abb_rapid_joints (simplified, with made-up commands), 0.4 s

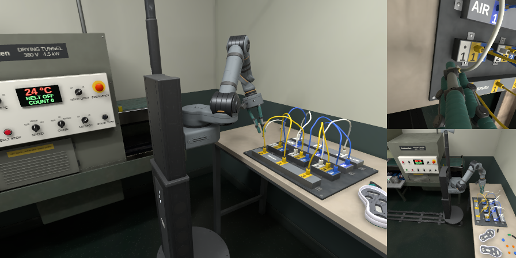R joints 63 -101 31 111 -44 57 -11, 446 -32 962, 13 -36 -92, 79 -52 31, 16. Torso joints 793. Base. Camera -355 -874 1385, 39 86 -34, 90 -43 -5
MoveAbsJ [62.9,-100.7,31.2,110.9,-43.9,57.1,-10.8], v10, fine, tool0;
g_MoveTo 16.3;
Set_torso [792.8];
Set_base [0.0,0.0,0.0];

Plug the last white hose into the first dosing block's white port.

MoveAbsJ [78.7,-113.9,32.7,117.4,-69.3,46.8,24.2], v200, fine, tool0;
g_MoveTo 0.0;
Set_base [0.1,-0.1,0.0];
